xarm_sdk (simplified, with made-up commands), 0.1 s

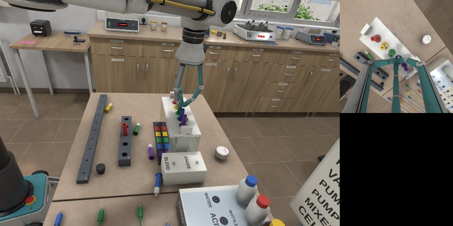R 696 -283 191, 0 1 -100, 2 -100 -1, 0, tips 0 -6 200, 4 2 200, -6 2 200. Base. Camera 409 -776 526, 37 75 -55, 92 -38 10
arm.set_servo_cartesian([696.4, -282.7, 191.2, -179.7, -0.2, 1.1])
arm.set_gripper_position(0)
arm.move_thumb(0.0, -6.3, 199.8)
arm.move_index(3.9, 2.3, 200.1)
arm.move_middle(-5.7, 2.0, 199.8)
base.move(0.0, 0.0, 0.0)

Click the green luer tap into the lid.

arm.set_servo_cartesian([701.9, -261.4, 191.0, -179.7, -0.2, 1.0])
arm.move_thumb(0.0, -1.0, 198.2)
arm.move_index(-3.0, -2.0, 197.5)
arm.move_middle(0.5, -1.4, 197.4)
base.move(-0.2, 0.0, 0.0)
